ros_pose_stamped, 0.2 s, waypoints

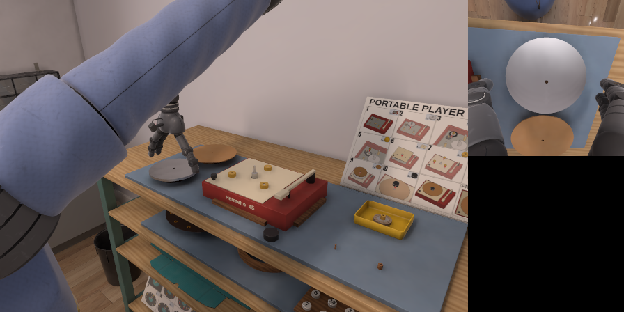R 656 164 71, -1 3 -100, 2 100 3, 152, tips 0 -107 167, 15 107 167, -15 107 167. Base. Camera 29 -657 506, 69 61 -39, 65 -76 -3
pose: {position: {x: 0.6558, y: 0.1644, z: 0.0712}, orientation: {x: -0.007, y: -1.000, z: -0.016, w: 0.007}}
gripper: {position: 0.1523}
thumb: {thumb_x: 0.0000, thumb_y: -0.1073, thumb_z: 0.1667}
index: {index_x: 0.0152, index_y: 0.1073, index_z: 0.1673}
middle: {middle_x: -0.0152, middle_y: 0.1074, middle_z: 0.1674}
base: {forward: 0.0000, left: 0.0000, turn_left: 0.000}

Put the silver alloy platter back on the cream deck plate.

pose: {position: {x: 0.6559, y: 0.1638, z: 0.0571}, orientation: {x: -0.008, y: -1.000, z: -0.016, w: 0.006}}
thumb: {thumb_x: 0.0000, thumb_y: -0.1003, thumb_z: 0.1707}
index: {index_x: 0.0152, index_y: 0.1013, index_z: 0.1713}
middle: {middle_x: -0.0152, middle_y: 0.1004, middle_z: 0.1714}
